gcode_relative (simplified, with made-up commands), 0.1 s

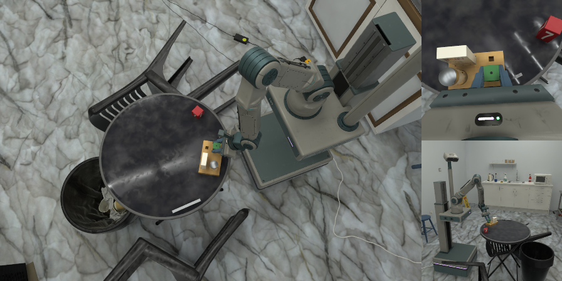R 475 31 761, 52 -30 -80, -49 -87 0, 29. Base. Camera 647 394 2058, -12 -29 -95, -93 36 1

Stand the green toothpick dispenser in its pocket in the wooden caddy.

G91 G1 X0.0 Y0.0 Z-1.8 A0.0 B0.0 C0.0 S19.3
